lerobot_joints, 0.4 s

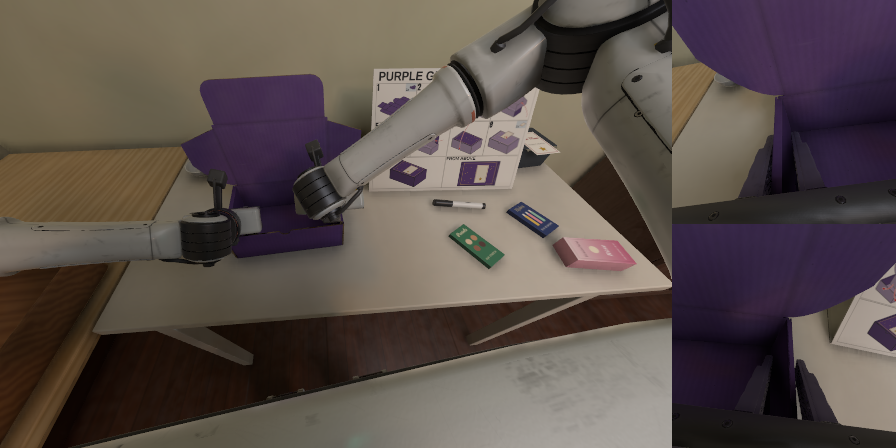R joints 111 8 -129 107 -118 70 -65, 535 -91 815, 62 -22 -76, -17 -97 14, 33. L joints 86 37 -110 117 -157 78 -82, 559 158 808, 77 9 -63, 5 -99 -9, 23. Torso joints 272. Base. Camera 141 -14 1235, 61 -12 -78, -19 -98 0
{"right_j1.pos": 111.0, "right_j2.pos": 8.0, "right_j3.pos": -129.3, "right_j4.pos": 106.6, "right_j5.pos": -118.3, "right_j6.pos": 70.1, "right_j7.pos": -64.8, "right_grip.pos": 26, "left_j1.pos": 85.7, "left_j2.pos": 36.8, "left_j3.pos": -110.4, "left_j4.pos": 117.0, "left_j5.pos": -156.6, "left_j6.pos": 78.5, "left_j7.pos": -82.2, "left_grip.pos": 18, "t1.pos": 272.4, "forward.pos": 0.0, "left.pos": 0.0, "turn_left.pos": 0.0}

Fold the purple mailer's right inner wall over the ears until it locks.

{"right_j1.pos": 106.5, "right_j2.pos": 6.3, "right_j3.pos": -131.0, "right_j4.pos": 108.2, "right_j5.pos": -131.3, "right_j6.pos": 77.7, "right_j7.pos": -54.6, "right_grip.pos": 22, "left_j1.pos": 83.5, "left_j2.pos": 35.0, "left_j3.pos": -112.3, "left_j4.pos": 115.3, "left_j5.pos": -161.3, "left_j6.pos": 80.4, "left_j7.pos": -79.7, "left_grip.pos": 14, "t1.pos": 271.3, "forward.pos": 0.0, "left.pos": -0.1, "turn_left.pos": 0.0}
